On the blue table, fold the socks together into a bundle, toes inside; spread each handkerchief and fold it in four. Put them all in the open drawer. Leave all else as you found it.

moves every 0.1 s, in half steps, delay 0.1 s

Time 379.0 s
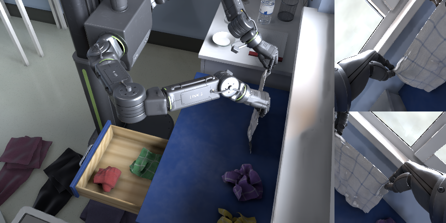C550 R574718436526596508596475491000t513534605i515542605m505540607r489538603l477540591e468679414 L591718486527596494420526554000t513463604i521458606m502462606r490462602l477460592e544669574

R438556525498500499500 L436556524497506501500e508516526
R434554523497500501500 L435554526496506502500e507516528
R436556524 L436558524498508503500e507518523
R439560523497500501500 L439560523498508503500
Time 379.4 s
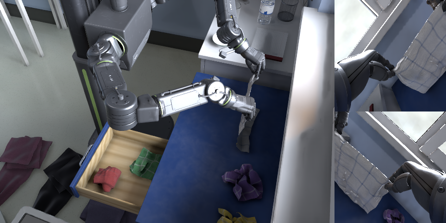C550 R564728439527596506596474491000t513534605i515542605m505540607r489538603l477540591e461684410 L581728489527596491422527556000t513463604i521458606m502462606r490462602l477460592e545672579

R440562524497500501500 L441564523498508503500
R441562523497500501500 L442564521498510503500
R441562523497500501500 L442564521498510503500
R441564523497500501500 L444562522499510502500
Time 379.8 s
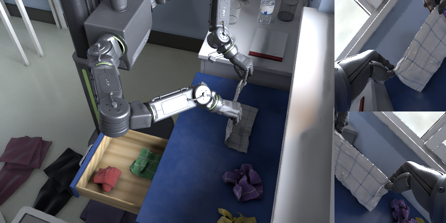C550 R554738443527596505596474491000t513534605i515542605m505540607r489538603l477540591e455688408 L572739493525596489424526560000t513463604i521458606m502462606r490462602l477460592e546676583

R441562523497500501500 L441562523497508501500e507536516
R441562523497500501500e474526496 L440562524496508502500e505540510
R439560523497502501500 L439560523496508502500e505540510
R439558523496502500500 L439560523496510502500e504544512
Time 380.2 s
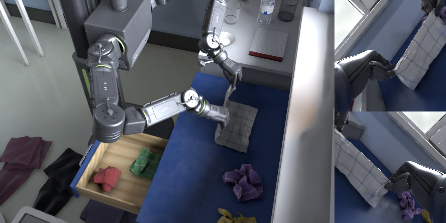C550 R545749446527596503596474491000t513534605i515542605m505540607r489538603l477540591e450694407 L562749496523596487427527563000t513463604i521458606m502461606r490462602l477460592e548683586

R436558524 L437560522496510502500e504544512
R436556524497500498500 L436558524497510501500
R433554525497500498500 L435554526497508501500
R432552526 L432552526496508502500
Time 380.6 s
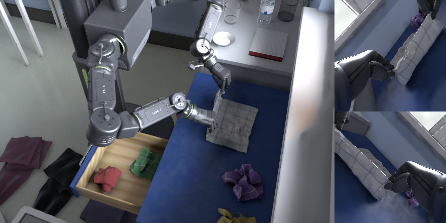C550 R535758450527596501596473491000t513534605i515542605m505540607r489538603l477540591e445698406 L552759499522596484431527567000t512462604i521458606m502461606r490462602l477460592e548690588

R429548527496500500500 L430548525496508502500
R429542527 L430544525496508502500e499544506
R440534522497502501500 L439534523496508502500e498532503
R453524516497502501500 L453524518
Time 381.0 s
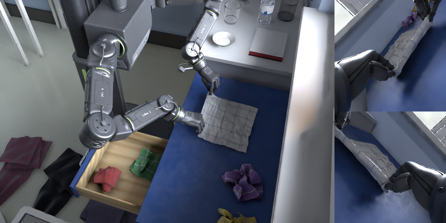C550 R523766454528596499596472492000t513534605i515542605m505540607r489538603l477540591e440703406 L541767503520596481433528569000t512462604i521458606m502461606r490462602l477460592e548698589

R472514511 L472514511499504502500
R484506507
L493502503
hold
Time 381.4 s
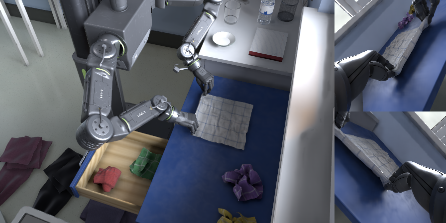C550 R519769455528596498596472491000t513534605i515542605m505540607r489538603l477540591e437705406 L536769505519596479435528570000t512462604i521458606m502461606r490462602l477460592e548701589

hold
hold
R506486499501500503500 L504486500502500501500
R513472498500500504500 L511470497505500503500
R525452494501500510500 L523452493507498507500
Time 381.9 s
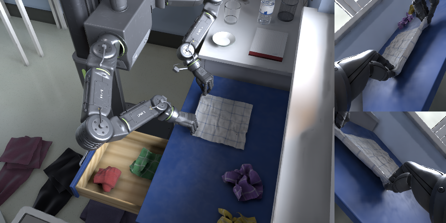C550 R519769455527596498596473491000t513534605i515542605m505540607r489538603l477540591e437704406 L536769505519596480435528570000t512462604i521458606m502461606r490462602l477460592e548701590

R534442490501500514500e525462497 L532440489511496509500
R546436486500500519500e536460499 L544436485513494513500
R554438484501500522500e549456500 L553436483516492517500
R560444483501502524500 L560442478517490518500
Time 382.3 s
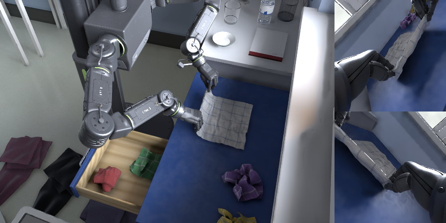C550 R524761454520598498598480491000t513534605i515542605m505540607r489538603l477540591e440700406 L541761503515598486432521571000t512462604i521458606m502461606r490462602l477460592e548692590

R564450480502504527500 L563448478520488521500
R569458479503504530500 L568456474521486523500e493442463
R573466477503506533500 L571466473520484524500e492452455
R577482477503506533500 L573482472520484524500
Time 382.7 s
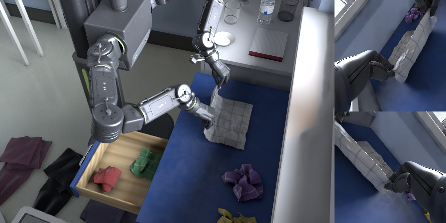C550 R534753450505600499599495489000t513534605i515542605m505541607r489538603l477540591e450693407 L551753500504600497426505567000t512462604i521458606m502461606r490462602l477460592e547681586

R577496477503506533500 L576498472518482525500
R577512477504506531500 L575512473518484525500
R575522478504506528500 L574524475518484525500
R575532478504506528500 L573532477518484525500
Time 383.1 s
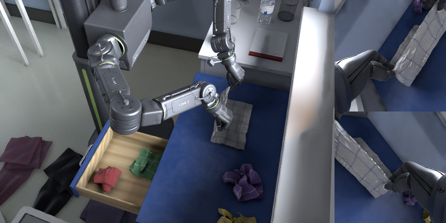C550 R546751446486599502598514486000t513534605i515542605m505541607r489538603l477540591e465689411 L563751495489599508421486560000t512462604i521458606m502461606r490462602l477460592e547678577

R572538479504506531500 L570540477518484525500
R566546480504506531500 L565546479518486525500
R561552481504506531500 L562552479515488526500
R555558482504506528500 L556558481515488526500
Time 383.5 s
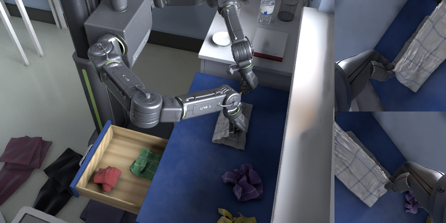C550 R558757442469595505593532484000t513534605i515543605m505541607r489538603l477540591e480691418 L575757491474595517420469550000t512462604i521458606m502461606r490462602l477460592e547686566

R549558485503504525500 L554560481514488523500
R538552488504502521500 L544552485510490518500
R524542491502500515500 L529542492509492512500
R512524496 L512526500505496508500
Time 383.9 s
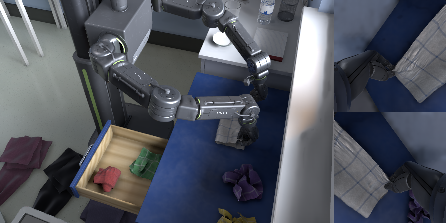C550 R566766439454588509587547483000t513534605i515543605m505541607r489538603l477540591e493698429 L584766488459588522422453542000t512462604i521457606m502461606r490462602l477460592e541700549

R503512499
hold
hold
hold
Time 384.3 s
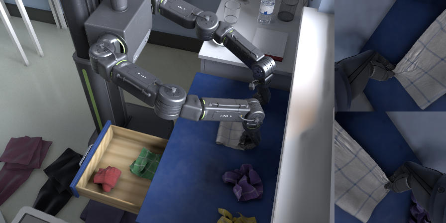C550 R568770438451587510585550483000t513534605i515543605m505541607r489538603l477540591e496701434 L586770487455586523423450540000t512462604i521457606m502461606r490462602l477460592e535706540

hold
hold
hold
R497496501
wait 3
R499500502497500489500t502522490e496492491 L497502505495500490500
R499502502495500481500t501513494i502494497m499498497r500505500l498505501 L498504503491500480500t502490495i497507497m501500498r499495501l498495501e541490575
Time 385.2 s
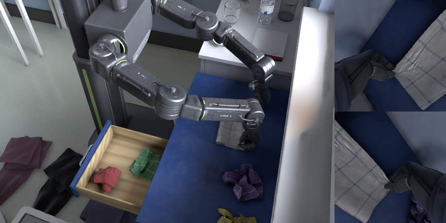C550 R568770438451587510585550483000t513534605i515543605m505541607r489538603l477540591e496701433 L586770487456587523423450540000t512462604i521457606m502461606r490462602l477460592e535706540

R502502501495500471500t500497499i502509501m498510499r499512501l498515501 L499504506486500473500t501507500i498495500m501488500r499484502l497485501
R502502501494500468500t500486500i502515500m499515499r499520500l500520501 L498502503483498471500t500518501i498484500m500483500r499482501l499481501
R502502501495500466500t500482500i501519500m500518499r500515500l501516500 L499500502483500471500t500521501i498482500m500484500r500484499l501482499
R502502501495500466500i500512499r501508499l501508499 L499500502483500471500t500517501i498485499m501487499r501490499l502491499
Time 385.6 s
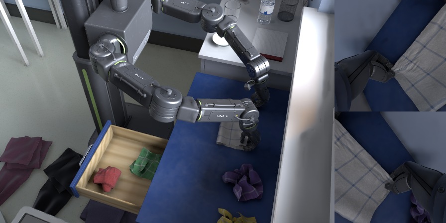C550 R569771438463593507591538482003t513532604i517549606m503548605r488549603l475552593e492699428 L587771487467593518417463542002t513467603i519453606m502452606r488449604l475448593e542703552

R502502501495500466500t500493500i500505499r501506499l501505499 L500502500483500471500t500507500i499494499m501493499r501495499l501496499
R503502502494500468500m500502500 L499502502483500471500
R503502502494500468500l501502500 L500502500483500471500t500499500i500501500
R503500502494500468500t500501500e474500482 L499500502485500472500
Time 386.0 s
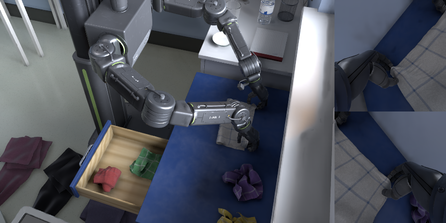C550 R570771438481598503596519481030t513518604i518561605m504560605r489560602l476562592e486699423 L587771487484598509413481545030t513482604i518439605m503440605r489440602l476438592e545700560

R503500499495500466500 L500500500485500472500
R502500501494500468500 L500500500485500472500
R506500499496500476500 L504502498489500479500
R513500498 L509500496
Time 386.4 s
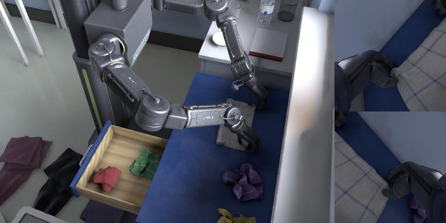C550 R571772437499600500598501480029t513519604i518560605m504560605r489561602l477562592e482699420 L588772486500600500411500545029t513481604i518440605m503439605r489440602l476438592e547699565

R517498496 L515500498498500496500
R517498496 L517498496
R511490497 L513490498
R508480498 L508480498
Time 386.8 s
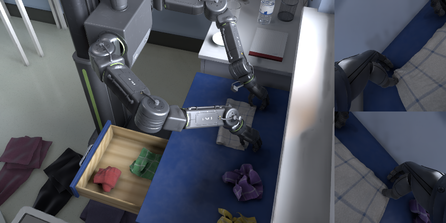C550 R574772437505600499598495480029t513519604i518560605m504560605r489561602l477562592e482701420 L591772485505600498411505545029t513481604i518440605m503439605r489440602l476438592e547700564

R504466500 L503466499
R502454501e503474499 L500454500
R496442502 L496442502
R492434505e497476493 L492434505e503458511
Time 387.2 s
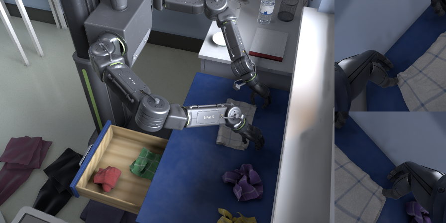C550 R575768436505600499598495480029t513519604i518560605m504560605r489561602l477562592e482698420 L592768485505600498411505545029t513481604i518440605m503439605r489440602l476438592e547698565

R490434505e488468493 L491436506e501454510
R488442504 L490442505e500462512
R491464504 L491462504e500478504
R493480503
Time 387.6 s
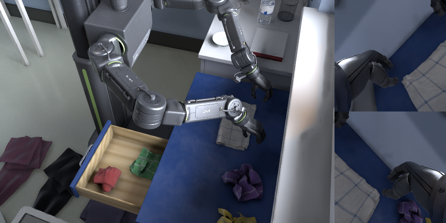C550 R574758437505600499598495480029t513519604i518560605m504560605r489561602l477562592e480693419 L591758485505600497411506546029t513481604i518440605m503439605r489440602l476438592e547691567

hold
hold
L498498503
hold
hold
